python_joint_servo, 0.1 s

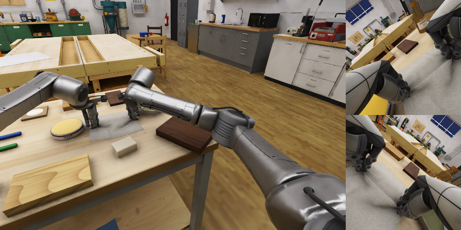R joints 65 40 -49 82 47 -74 43, 823 -195 22, 2 0 -100, 100 9 2, 0, tips 17 39 135, 25 53 135, 7 52 136, -11 51 131. L joints 88 20 -65 41 -116 60 -147, 837 -33 22, 2 -1 -100, -99 16 -2, 0, tips 17 -42 135, 25 -52 135, 7 -53 135, -11 -51 131. Torso joints 576. Camera 138 -43 447, 75 -39 -53, -46 -89 0
right.servo_j([1.141, 0.704, -0.849, 1.432, 0.825, -1.288, 0.758])
right.gripper.move(0.000)
right.move_thumb(0.017, 0.039, 0.135)
right.move_index(0.025, 0.053, 0.135)
right.move_middle(0.007, 0.052, 0.136)
right.move_ring(-0.011, 0.051, 0.131)
left.servo_j([1.532, 0.355, -1.141, 0.717, -2.023, 1.050, -2.573])
left.gripper.move(0.000)
left.move_thumb(0.017, -0.042, 0.135)
left.move_index(0.025, -0.052, 0.135)
left.move_middle(0.007, -0.053, 0.135)
left.move_ring(-0.011, -0.051, 0.131)
torso.move(0.576)

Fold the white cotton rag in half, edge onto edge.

right.servo_j([1.158, 0.710, -0.840, 1.438, 0.838, -1.308, 0.755])
right.move_thumb(0.018, 0.058, 0.129)
right.move_index(0.022, 0.044, 0.132)
right.move_middle(0.006, 0.046, 0.133)
left.servo_j([1.550, 0.365, -1.137, 0.724, -2.014, 1.068, -2.576])
left.move_thumb(0.018, -0.059, 0.129)
left.move_index(0.023, -0.043, 0.131)
left.move_middle(0.006, -0.048, 0.133)
